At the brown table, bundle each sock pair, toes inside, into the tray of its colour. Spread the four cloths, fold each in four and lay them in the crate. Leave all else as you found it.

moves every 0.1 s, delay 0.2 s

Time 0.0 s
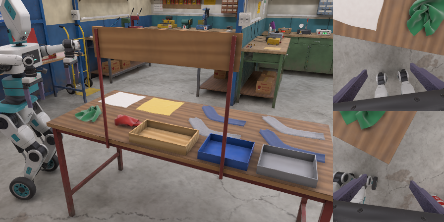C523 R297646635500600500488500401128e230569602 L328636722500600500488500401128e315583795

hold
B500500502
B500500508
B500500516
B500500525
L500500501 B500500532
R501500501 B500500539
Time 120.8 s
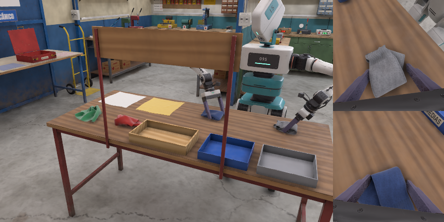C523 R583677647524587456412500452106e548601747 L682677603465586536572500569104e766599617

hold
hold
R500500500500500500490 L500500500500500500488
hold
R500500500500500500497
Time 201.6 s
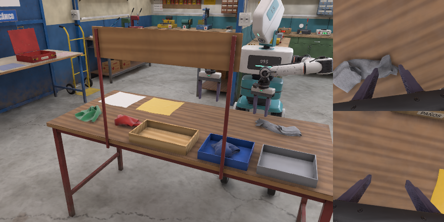C523 R566644641500600500410500544102e539590709 L644663621502600498428503569061e712581599

L500521502
L500519500
L500517499499500500497
L500513500
L500509500500500500500
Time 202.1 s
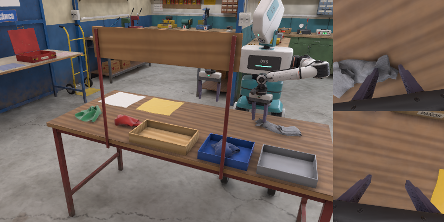C523 R566644641500600500410500544102e539590709 L644674623505600495428507569061e708586599

hold
hold
L500500500
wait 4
L500501500
L500502500
L500502500
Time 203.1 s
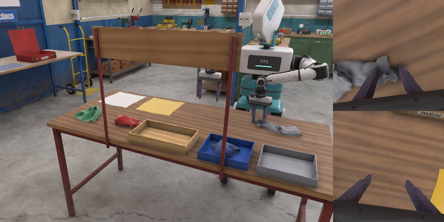C523 R566644641500600500410500544102e539590709 L644677623505600495428507569058e707589599

hold
L500501500
L501502499500500500491
L502501498
L503500497500500500482
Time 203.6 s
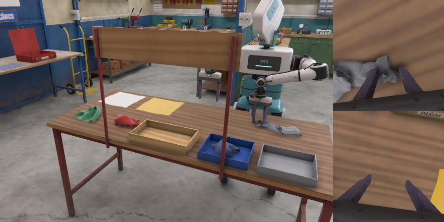C523 R566644641500600500410500544102e539590709 L644678623505600495428507569058e707589599

L503500497
L503500497500500500486
L504500497
L504500497500500500490
L503501497
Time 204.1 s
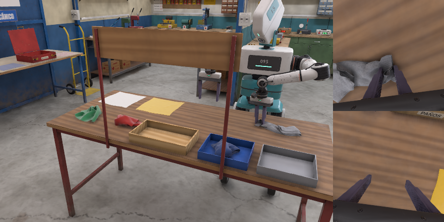C523 R566644641500600500410500544102e539590709 L646678621505600495428507569031e709589599

L503502497500500500490
L504503497
L504503497500500500494
L504503496500500500494
L504503497
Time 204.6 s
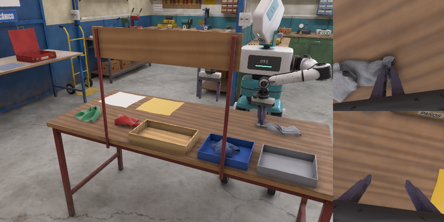C523 R566644641500600500410500544102e539590709 L647678620505600495428507569005e711589598

hold
hold
L501503499500500499490
hold
hold
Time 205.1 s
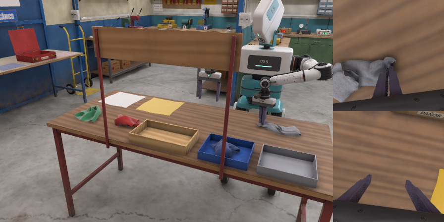C523 R566644641500600500410500544102e539590709 L648678619505600495428507569005e713589598

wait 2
L501499499500500501500
L502496499501499501500
L503492498501499502500
L504488498501499502500
L504484497502499503500
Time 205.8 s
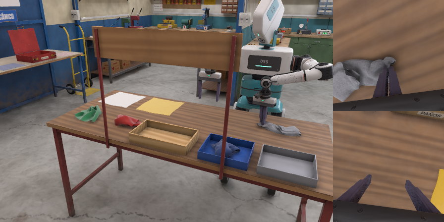C523 R566644641500600500410500544102e539590709 L649677618504600496428506569005e714589598

L506483496503498503500
L507483496503498503500
L507484495502498504500
L508485495503498505500
L509485494504498506500
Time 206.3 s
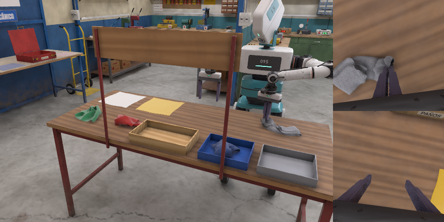C523 R566644641500600500410500544102e539590709 L652668616498600500425499567005e723586597

L510486494505497506500
L511487493505497506500
L512489492504497507500
L512490492504497507500
L513493492505497507500
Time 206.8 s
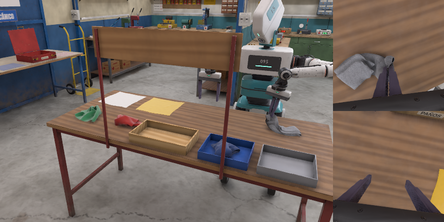C523 R566644641500600500410500544102e539590709 L657660612486599507423485562005e739586599

L513495491506496507500e532503511
L514495491506496508500e532504513
L514495490505496508500
L514497491505496508500
L514499491506496508500
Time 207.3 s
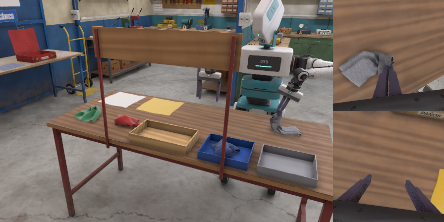C523 R566644641500600500410500544102e539591709 L665656608471595515423468555004e757588604

L514501491506497508500
L514502491505497508500
L514505491505496508500
L514507491505496508500
L513508491505496508500
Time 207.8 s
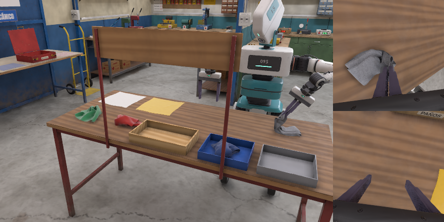C523 R566644641500600500410500544102e539590709 L672657602456587522426451545004e771593612

L512508492505497507500
L511510493504497507500
L511511493504497506500
L510513493504497506500
L510514493504497506500
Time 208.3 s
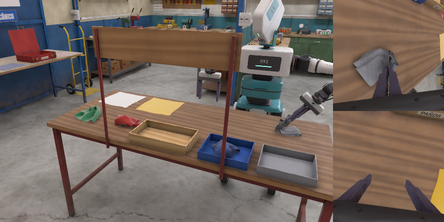C523 R566644641500600500410500544102e539590709 L679662598443578526431437535004e780597620

L510514494503498505500
L510514494502499503500
L509513494501499501500
L508511495
L506509496
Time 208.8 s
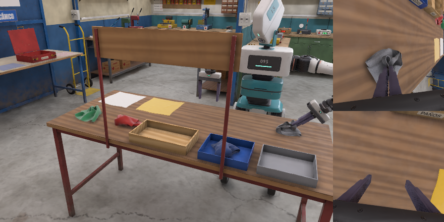C523 R566644641500600500410500544102e539590709 L685669594435571528435429529004e782600623

L504506497
L502503499
hold
hold
hold
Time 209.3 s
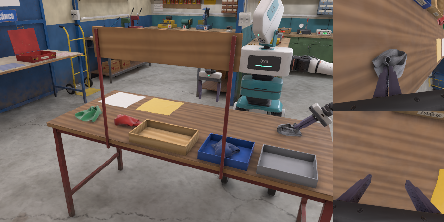C523 R566644641500600500410500544102e539590709 L687673592435571528435430529004e782601623

L501500499
L502500498
L503500498
L503501498
L503501498
L503500498
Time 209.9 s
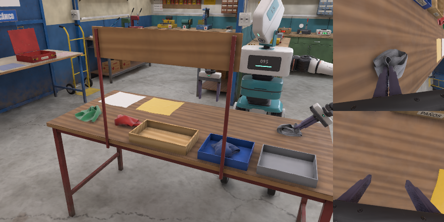C523 R566644641500600500410500544102e539590709 L688673592435571528435430529004e782601623

L503500497
L502500498
hold
hold
hold
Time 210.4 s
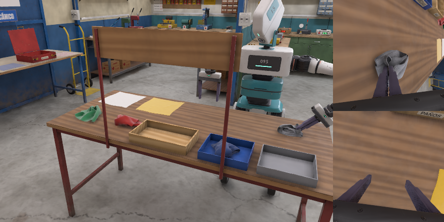C523 R566644641500600500410500544102e539590709 L689673591435571528435430529004e783601623

L500500500500500500516
L499499500
L498498501500500500519
L498497501
L498497501500500501515
L497497501
L498497501
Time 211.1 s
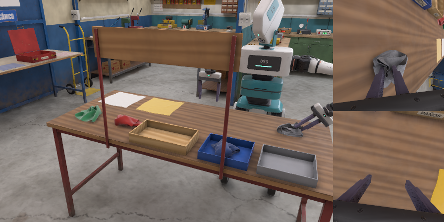C523 R566644641500600500410500544102e539590709 L689672591435571528435430529026e783601623

L503496499
L509495497
L514493494
L516491493500501500506
L512490495497504499500
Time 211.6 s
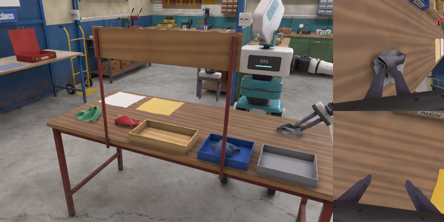C523 R566644641500600500410500544102e539590709 L691670590435571528436429529026e783601624

L505490498494507497515
L502490499492510497500
L501490499491511497509
L500489499490511496500e497493495
L500490499490512496509
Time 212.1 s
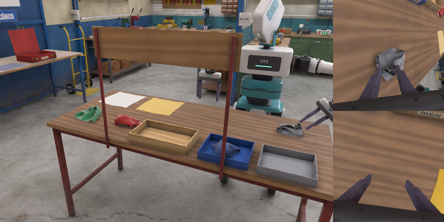C523 R565644641500600500410500544102e539590709 L695664588441576528438435543049e784599624

L500491498490512497500
L500493498490512497509
L500494498490512496500
L500495500490512496507
L500497500491512498500
